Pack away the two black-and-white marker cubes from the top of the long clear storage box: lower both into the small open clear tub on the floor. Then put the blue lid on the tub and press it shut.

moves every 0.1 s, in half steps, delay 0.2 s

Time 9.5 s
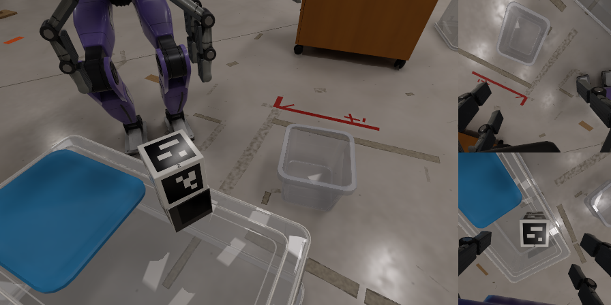C545 R475540324500600500594500533128e394501329 L556543416500600500406500467128e553498499

hold
R500506500e496496495 L500506500
R500520500e494494489 L500518500e500512500
R500530500e494502485 L502528499e500520500
R500524500e495506486 L500526500e500520500
R500510500e497498492
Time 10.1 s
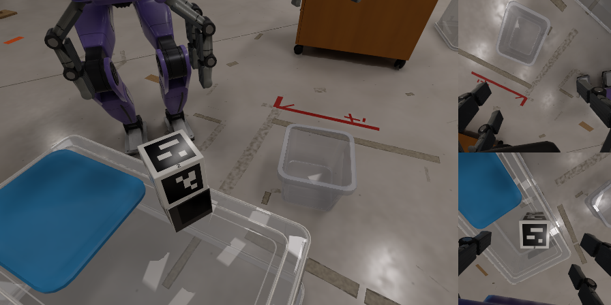C545 R475543324500600500594500533128e393500327 L556545416500600500406500467128e553500499

hold
hold
hold
hold
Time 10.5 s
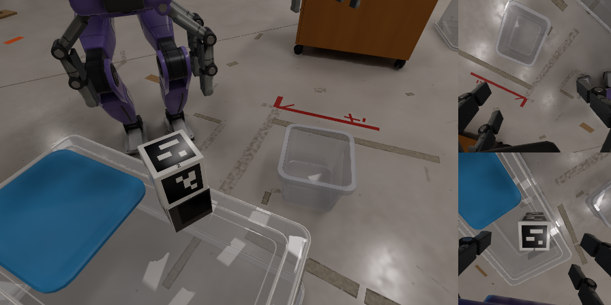C545 R475545324500600500594500533128e393500326 L556548416500600500406500467128e553502499

R503506500504514499500e498494497 L492512486498502507500e502488496
R507512500508530497500 L481526472495504516497e510480493
R509516498509536496500 L474538462492506526500e511488484
R510516503512534496496 L469542456490506530495e510508477
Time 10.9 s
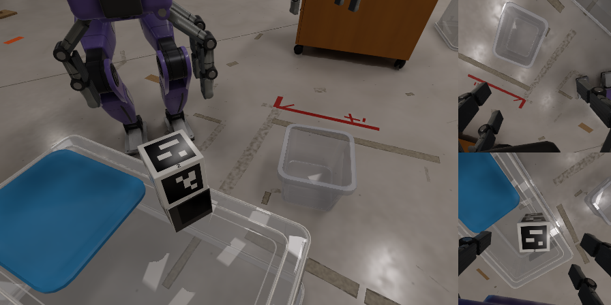C545 R476546324501600502597499526128e392500325 L554550414496600499405496468128e554501499

R511516502512534496500 L467544452490506530500
R510516500510536497500 L467544450487506530500
R508514501509534496500 L467544450487506530500
R510514500509534496500 L466546451488508531496
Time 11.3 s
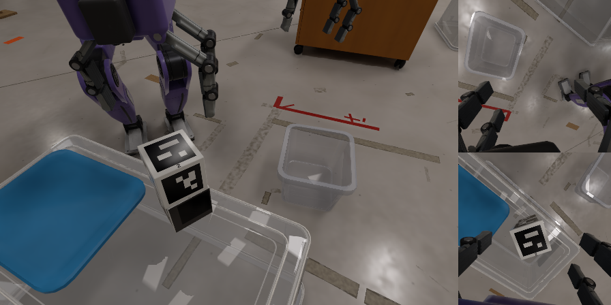C545 R478550324505599509600495499124e392503326 L548559405475597494407474474123e556501493

R509516498510534497500 L466546451488508531500
R510516500512534496497 L466544451488506531500
R508516501511534494500 L466542451487506530500
R510514500509534496500 L467542452489506528497
